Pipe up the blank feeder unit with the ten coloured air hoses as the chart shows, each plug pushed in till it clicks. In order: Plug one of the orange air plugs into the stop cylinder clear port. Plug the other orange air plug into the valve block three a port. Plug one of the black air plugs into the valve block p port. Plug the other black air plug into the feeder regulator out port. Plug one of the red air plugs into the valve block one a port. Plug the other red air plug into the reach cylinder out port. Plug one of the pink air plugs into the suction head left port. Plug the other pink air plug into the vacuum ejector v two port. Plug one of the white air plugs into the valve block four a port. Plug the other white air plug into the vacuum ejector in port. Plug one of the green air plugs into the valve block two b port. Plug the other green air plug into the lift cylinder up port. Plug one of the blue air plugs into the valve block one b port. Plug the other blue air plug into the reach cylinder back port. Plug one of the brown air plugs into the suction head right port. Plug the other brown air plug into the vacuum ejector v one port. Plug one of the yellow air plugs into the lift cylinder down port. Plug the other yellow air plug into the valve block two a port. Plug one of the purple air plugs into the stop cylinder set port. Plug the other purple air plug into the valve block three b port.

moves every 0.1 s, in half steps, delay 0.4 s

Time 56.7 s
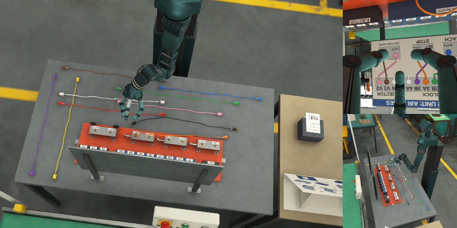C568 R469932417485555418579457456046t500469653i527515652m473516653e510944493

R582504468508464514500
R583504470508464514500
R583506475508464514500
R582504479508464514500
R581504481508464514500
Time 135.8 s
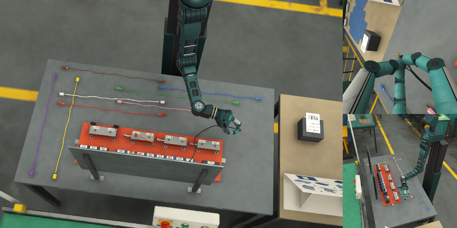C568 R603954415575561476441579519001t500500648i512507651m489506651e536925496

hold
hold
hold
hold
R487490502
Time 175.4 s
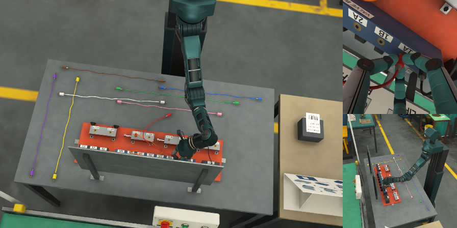C568 R529962374480594473598517486009t500488652i512507652m489507652e547929450

R499512497t500519489i477486484m523487484
R497518496t500522487i474485481m525485481
R497522496t500524485i471483478m528484478
R497524496t500525484i470483477m529483477
R497526496
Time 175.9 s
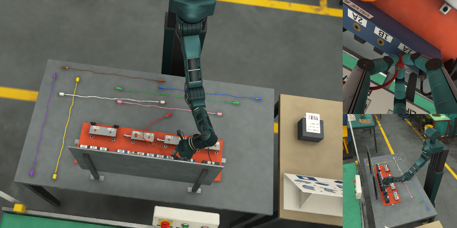C568 R529963374481594473598516486009t500488652i512507652m489506651e546929449

R497526496
R498522495
R498512495
R499504497
R499498497
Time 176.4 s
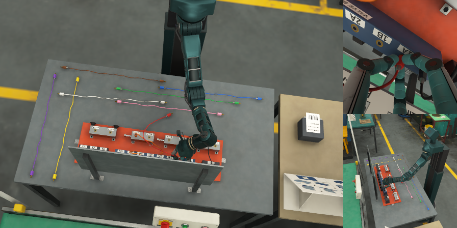C568 R529964374481594473598516486008t500489652i511507651m489506651e546929449

R501494498
hold
R501494498
hold
Rt500523487i473484480m526485481
Rt500524486i471483478m528484479
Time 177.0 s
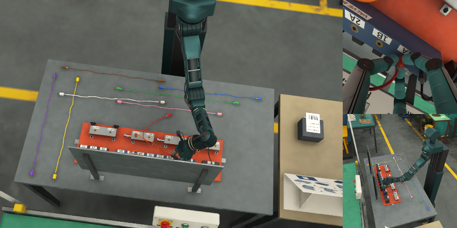C568 R529964374481595474598516486008t500489652i511507652m489506651e546929449

Rt500525484i470483476m529483477
Ri470483477
R501502498
R501508498t500519489i476486484m523487484
R501508498t500507497i491495496m508495496
Rt500499500i501500500m499500500
R501510498t500499500
Rt500499500i501501500m499501500
Rt500498499i502501500m498501499
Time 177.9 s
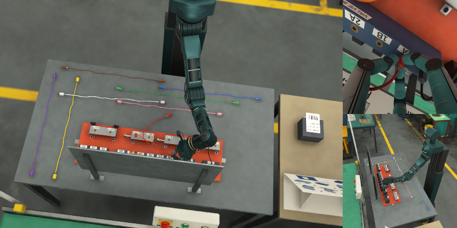C568 R529964374481594474598516486009t500488652i512507652m489507652e546929449

Rt500494500i506503501m495503500
Rt500492499i508504501m495503500
Rt500495500i509505502
Ri510506503
hold
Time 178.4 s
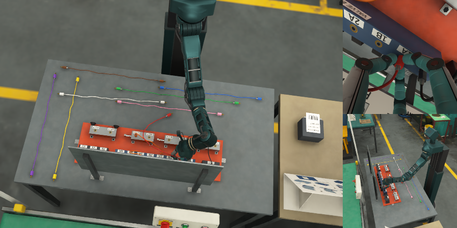C568 R529964374481594474598516486015t500484652i513507651m486508651e546929450

R501506503i510506504
Ri510506504
Ri511506504
hold
R503504504t500498500i514508504m498501500
R506488510i515508505
R512466516t500498500i514508505
R520444525497498501500i509505503
